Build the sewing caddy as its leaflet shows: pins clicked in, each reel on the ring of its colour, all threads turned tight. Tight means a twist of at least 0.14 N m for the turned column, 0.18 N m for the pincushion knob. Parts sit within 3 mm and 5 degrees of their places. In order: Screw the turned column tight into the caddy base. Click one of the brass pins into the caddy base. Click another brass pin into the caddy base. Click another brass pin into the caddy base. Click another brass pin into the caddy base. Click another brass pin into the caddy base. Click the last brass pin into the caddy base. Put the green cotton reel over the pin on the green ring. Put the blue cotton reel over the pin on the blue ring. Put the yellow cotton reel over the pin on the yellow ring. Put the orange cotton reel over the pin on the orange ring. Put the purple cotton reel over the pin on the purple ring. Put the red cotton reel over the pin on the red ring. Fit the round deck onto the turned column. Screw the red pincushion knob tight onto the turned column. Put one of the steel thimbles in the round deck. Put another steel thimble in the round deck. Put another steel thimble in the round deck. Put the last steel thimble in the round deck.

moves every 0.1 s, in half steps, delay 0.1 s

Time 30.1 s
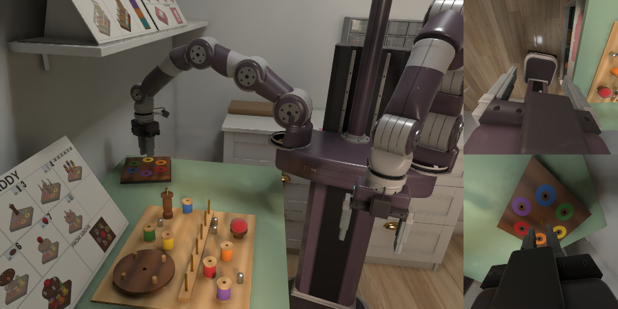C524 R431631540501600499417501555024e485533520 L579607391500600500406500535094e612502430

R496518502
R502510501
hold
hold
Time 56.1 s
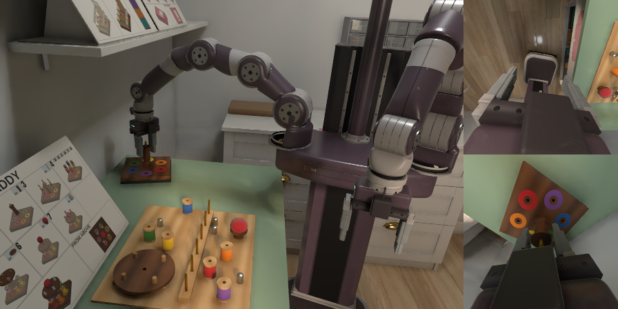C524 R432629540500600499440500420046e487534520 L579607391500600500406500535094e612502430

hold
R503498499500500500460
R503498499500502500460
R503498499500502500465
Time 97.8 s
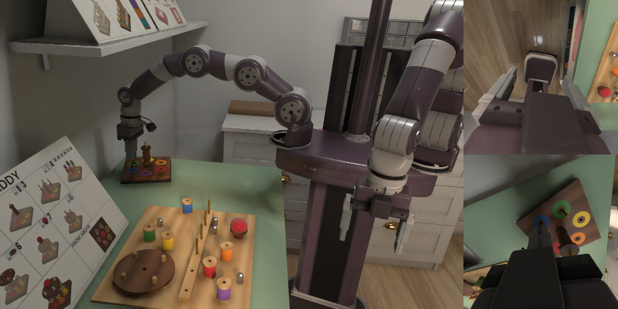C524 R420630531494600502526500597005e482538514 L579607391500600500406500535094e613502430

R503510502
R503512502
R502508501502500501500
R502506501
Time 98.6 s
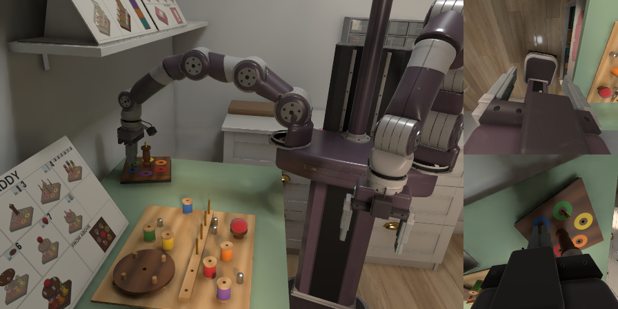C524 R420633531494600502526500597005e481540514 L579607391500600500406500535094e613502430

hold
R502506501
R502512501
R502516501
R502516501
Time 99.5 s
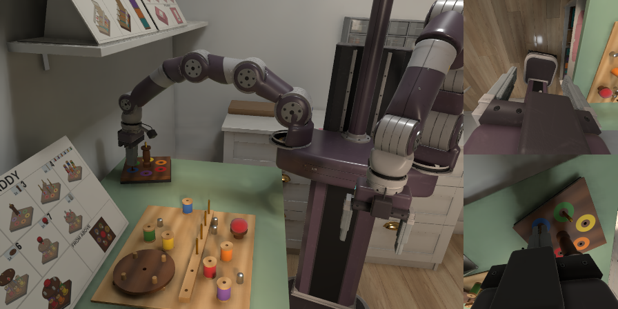C524 R420636531493600502526500597005e481542514 L579607391500600500406500535094e612502430

R502500501
R502496501
R502494501
hold
hold
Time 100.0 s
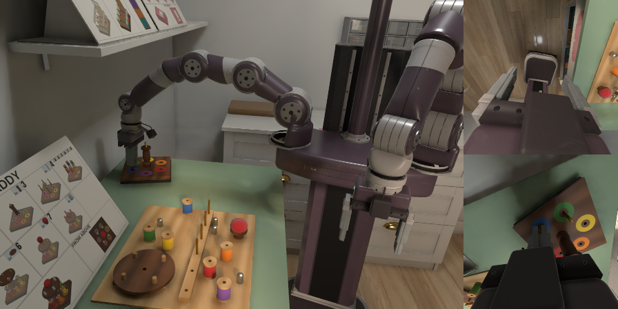C524 R420636531494600502526500597005e481542514 L579607391500600500406500535094e613502430

R502494501499500502511
hold
hold
hold
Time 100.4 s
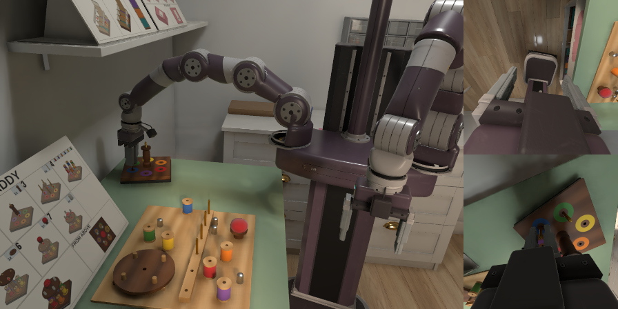C524 R420635531493600502526500597016e481541514 L579607391500600500406500535094e613502430

R503492499
R503480499
R503470499
R503464502
R508468495
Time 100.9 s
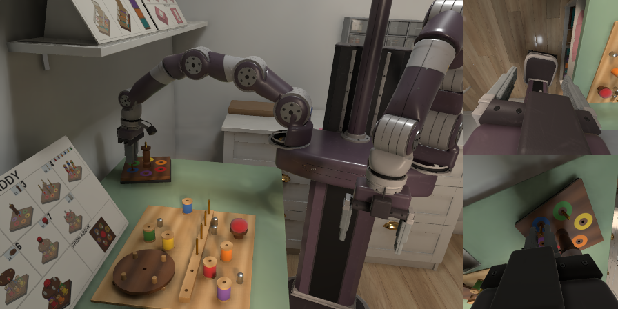C524 R420632531493600502526500597016e482539514 L579607391500600500406500535094e613502430

R513478482
R525486459
R539486437
R549486420501502498500
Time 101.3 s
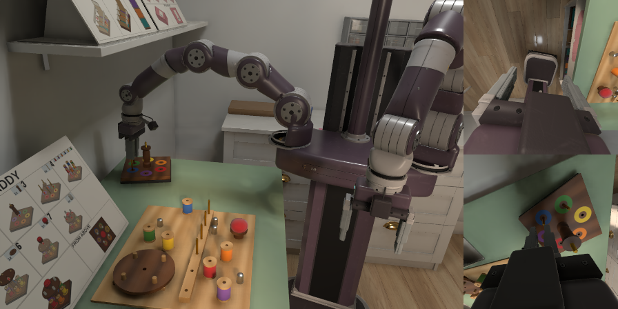C524 R424627525493600502526500597016e486530510 L579607391500600500406500535094e613502430

R556486410
R559490405498502499504
R562492404498502499500
R562494404498502499500
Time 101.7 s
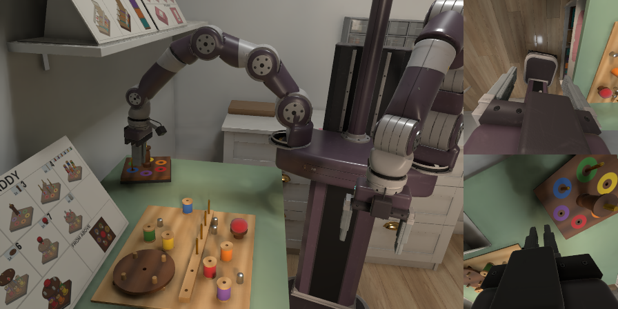C524 R435625506493600502528500596020e492520499 L579607391500600500406500535094e613502430

R562496404498502499500
R563498402498502499500
R563498402498502499500
R560498403498504499500
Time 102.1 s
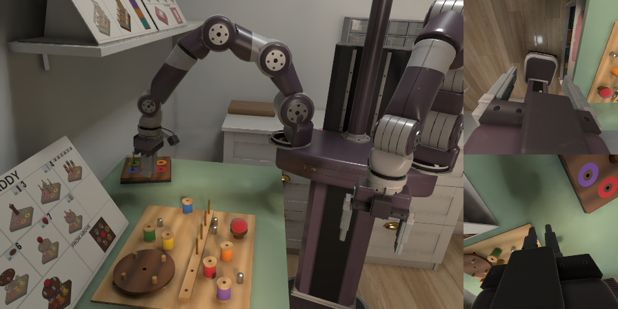C524 R448624486493600503529500596020e499514488 L579607391500600500406500535094e612502430

R560498403
R562500404498502499500
R562500404498502499500
R562500404498502499500
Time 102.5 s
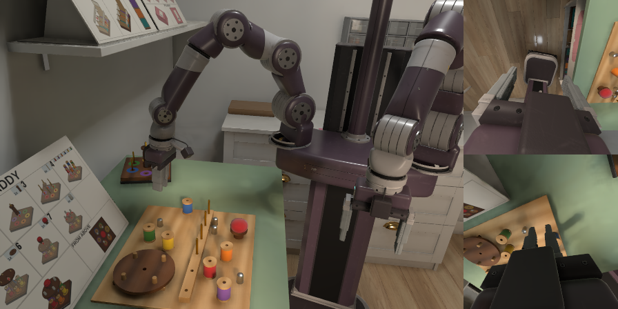C524 R461625466493600503531499595020e506511477 L579607391500600500406500535094e612502430

R563500402498502499500
R563500402498502499500
R562502404498502499500
R562502404497502498500
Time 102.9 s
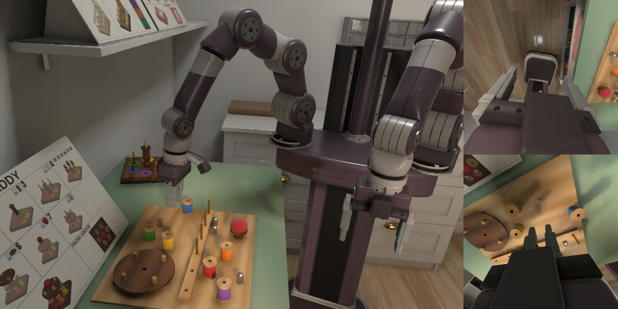C524 R473625446493600504532499595020e513511466 L579607391500600500406500535094e612502430

R562502404497502498500
R554502413498502499500
R544502428
R532504452
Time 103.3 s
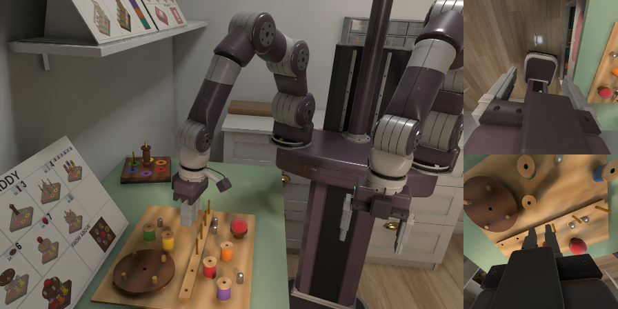C524 R485626428493600504534499594020e519513456 L579607391500600500406500535094e612502430

R518506474
R509508489
R504506498
R502504501
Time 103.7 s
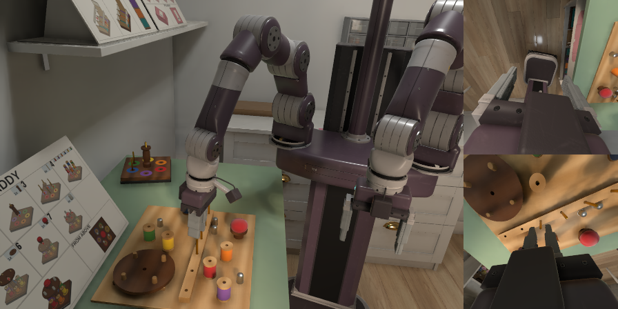C524 R488627423493600503534499594020e519515454 L579607391500600500406500535094e613502430

R502500501
hold
hold
R502506501
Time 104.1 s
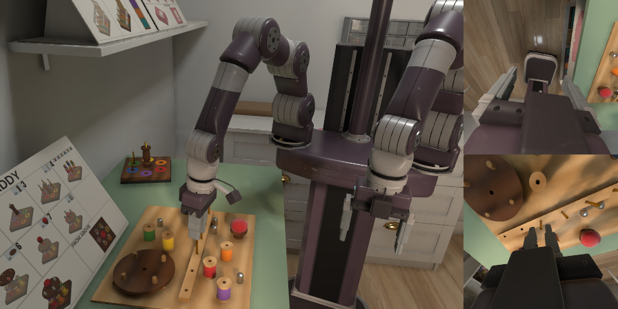C524 R488628422493600503534500594020e519515454 L579607391500600500406500535094e613502430

R502518501
R503532499500502500500
R501538498
R500532500
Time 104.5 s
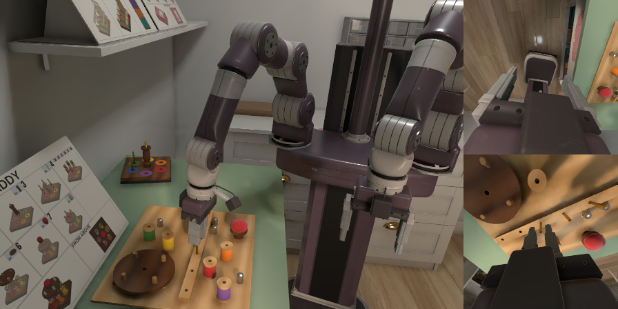C524 R488634422494600503535499594020e517519451 L579607391500600500406500535094e613502430

R502524501
R503512502
hold
hold
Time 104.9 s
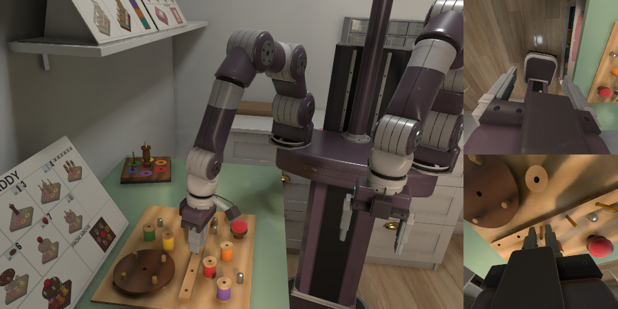C524 R488638422494600503535499594020e516521450 L579607391500600500406500535094e613502430

R502496501499500502480
hold
hold
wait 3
R502486501
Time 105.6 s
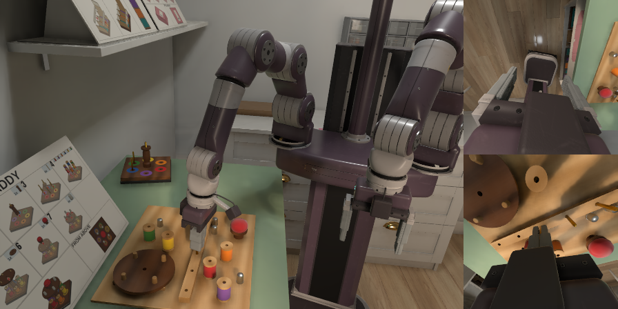C524 R488637422493600503535500594005e516521450 L579607391500600500406500535094e613502430

R502472501
R502466501
R501468506
R496476518
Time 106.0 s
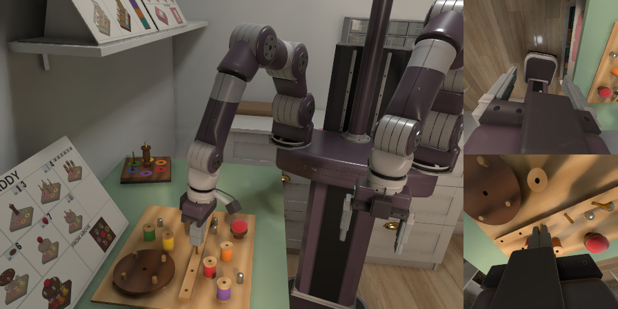C524 R488632422493600503535500594005e518517452 L579607391500600500406500535094e613502430

R485482535
R476486562
R466482585
R464482600
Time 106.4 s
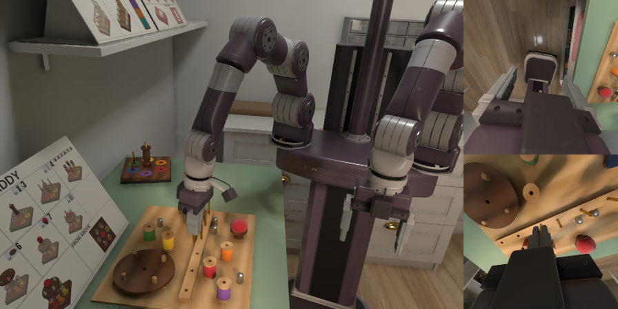C524 R484629432493600502535500594005e516513460 L579607391500600500406500535094e613502430

R463484606501500498500
R462488608
R462488611
R465490610
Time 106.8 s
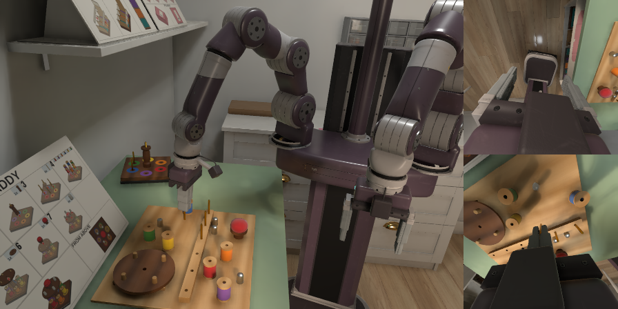C524 R477626451494600501535501594005e512510470 L579607391500600500406500535094e612502430

R465492610
R466492613503500499500
R466492613
R467494611
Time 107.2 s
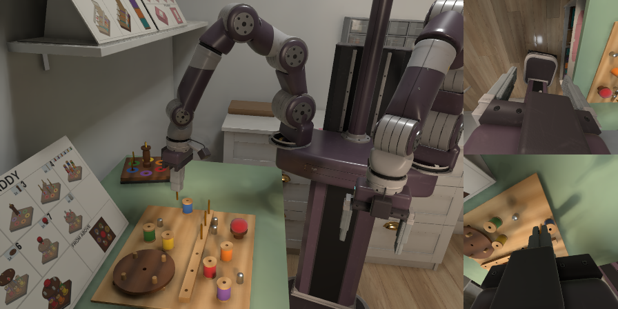C524 R468624476495600501535501594005e507509486 L579607391500600500406500535094e612502430

R468496612
R470496613
R470494613
R468496612
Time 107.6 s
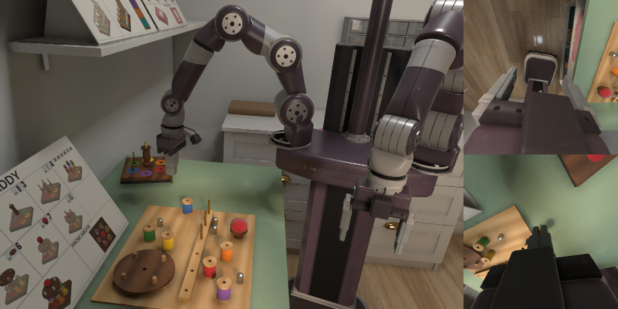C524 R461624496495600501535501594005e505510495 L579607391500600500406500535094e612502430

R468498612
R467500614
R468500612
R464500612502500504500
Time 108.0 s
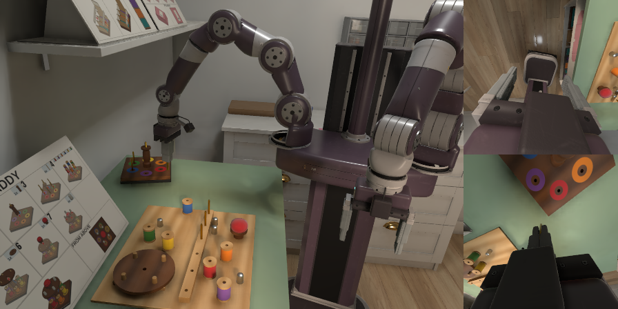C524 R453624522495600501535501594005e500515511 L579607391500600500406500535094e613502430

R457502608
R448508600
R439512592
R433518571
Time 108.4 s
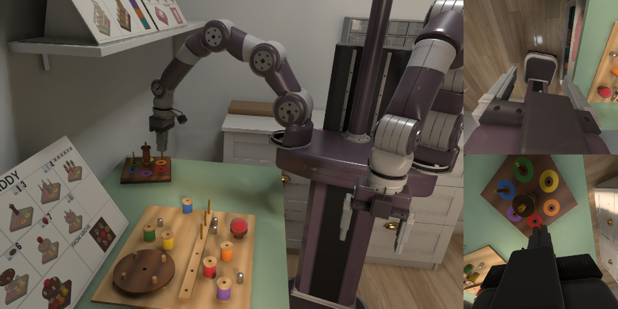C524 R443625544495600501534501594005e494525522 L579607391500600500406500535094e613502430

R434520551
R450516532
R467510519
R485506509
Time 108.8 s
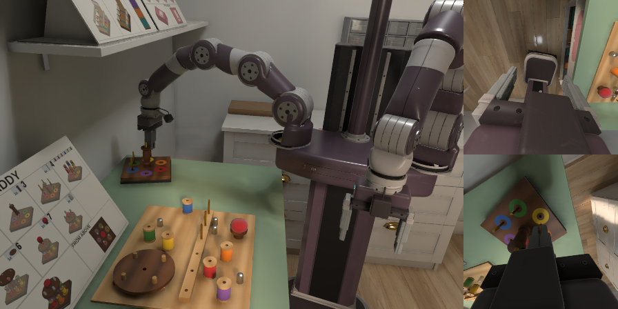C524 R431629553495600501535501594005e488535526 L579607391500600500406500535094e613502430

R496504502
hold
hold
hold
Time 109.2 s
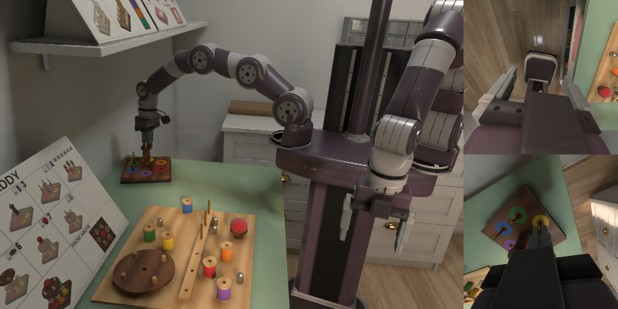C524 R429630554494600502535500594005e487538527 L579607391500600500406500535094e613502430

R500504500502502501500
R500510500
R501510498502500501500
R501508498
R503508499
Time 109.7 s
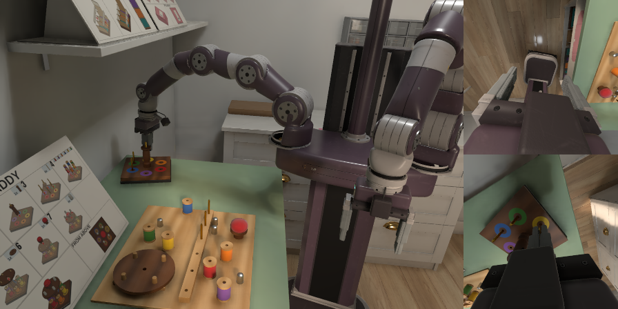C524 R429632554493600503535499594005e486539527 L579607391500600500406500535094e613502430

R503508499
hold
hold
hold
